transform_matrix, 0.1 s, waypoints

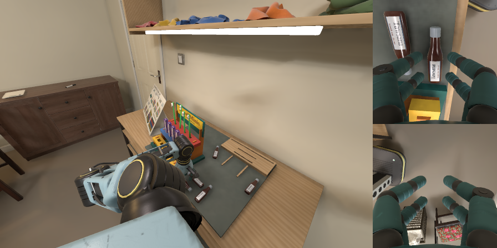R 364 -527 316, 1 -2 -100, 28 -96 2, 24, tips 19 -20 131, 19 20 131, -19 20 131, -19 -20 131. L 203 460 52, 0 0 -100, -94 -34 0, 35, tips 18 26 131, 19 -26 131, -19 -25 131, -19 26 131. Base. Head 70 34. Camera 81 83 647, 28 78 -56, 94 -34 0
right matrix: 0.961 0.275 0.013 0.364 0.275 -0.961 -0.016 -0.527 0.008 0.019 -1.000 0.316; gripper: 0.024; thumb: 0.019 -0.020 0.131; index: 0.019 0.020 0.131; middle: -0.019 0.020 0.131; ring: -0.019 -0.020 0.131
left matrix: 0.343 -0.939 -0.001 0.203 -0.939 -0.343 0.002 0.460 -0.002 0.000 -1.000 0.052; gripper: 0.035; thumb: 0.018 0.026 0.131; index: 0.019 -0.026 0.131; middle: -0.019 -0.025 0.131; ring: -0.019 0.026 0.131
base: 0.000 0.000 0.000
head: 1.225 0.595

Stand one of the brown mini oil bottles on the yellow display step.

right matrix: 0.964 0.267 0.004 0.364 0.267 -0.963 -0.015 -0.527 0.000 0.015 -1.000 0.316; gripper: 0.025; ring: -0.019 -0.022 0.131
left matrix: 0.346 -0.938 -0.003 0.203 -0.938 -0.346 -0.004 0.459 0.003 0.004 -1.000 0.030; gripper: 0.036; index: 0.019 -0.027 0.131; middle: -0.019 -0.026 0.131; ring: -0.019 0.027 0.131
base: 0.000 0.001 0.000
head: 1.216 0.595
